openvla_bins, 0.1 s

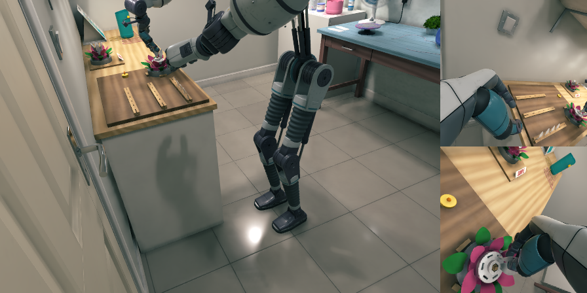R -362 -547 1670, 54 74 41, -39 -21 90, 0, tips 21 48 154, 34 66 155, 8 67 154. L -124 -285 1008, -6 2 100, 95 -30 6, 16, tips 22 -32 153, 23 -83 155, 9 -55 92. Base. Camera 1398, -7 -83 -56

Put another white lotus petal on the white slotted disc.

129 129 129 129 128 128 0 128 128 128 128 128 128 128 128 128 128 128 128 128 128 128 35 128 128 128 128 128 128 128 128 128 128 128 128
